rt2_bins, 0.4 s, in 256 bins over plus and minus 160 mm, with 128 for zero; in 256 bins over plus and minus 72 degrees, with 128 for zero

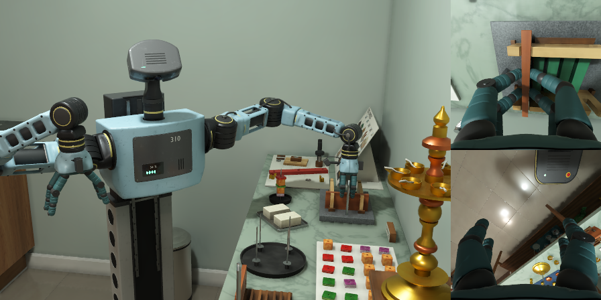R 319 -327 295, 0 0 -100, 0 100 0, 112, tips 19 -66 131, 19 66 131, -19 66 131, -19 -66 131. L 249 658 88, 6 -6 -100, -74 67 -8, 6, tips 19 11 130, 19 -11 130, -19 -11 130, -19 11 130. Base. Camera 1492 -631 776, -81 50 -29, 53 85 0

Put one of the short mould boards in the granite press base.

0 128 128 128 128 128 128 0 128 128 128 128 128 128 128 128 128 128 128 128 128 128 131 128 128 128 230 128 135 131 128 117 133 128 118 133 128 139 133 128 128 128
